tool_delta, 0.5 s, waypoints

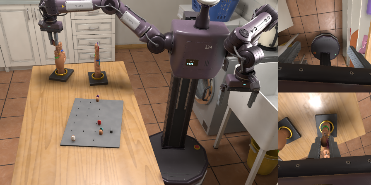R -435 702 1395, 3 100 0, -99 3 16, 18. L 415 646 840, 0 100 0, -100 0 0, 110. Base. Camera 1829, 3 59 81, 100 -6 0

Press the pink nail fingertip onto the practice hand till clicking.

R499500521500500500482 L500500500 B500500500
